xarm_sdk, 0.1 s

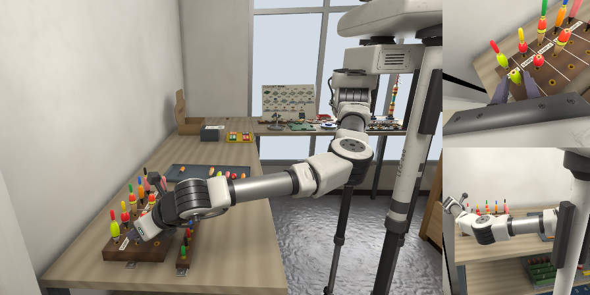R 877 350 71, 68 -39 -62, -51 -86 -1, 31. Base. Camera 657 866 457, 2 -95 -32, -100 -2 -2
arm.set_servo_cartesian([877.3, 350.3, 70.5, -179.2, -52.0, -31.0])
arm.set_gripper_position(237)
base.move(0.0, 0.0, 0.0)

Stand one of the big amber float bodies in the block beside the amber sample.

arm.set_servo_cartesian([875.5, 352.0, 71.5, -179.2, -51.9, -30.9])
base.move(-0.2, 0.1, 0.0)
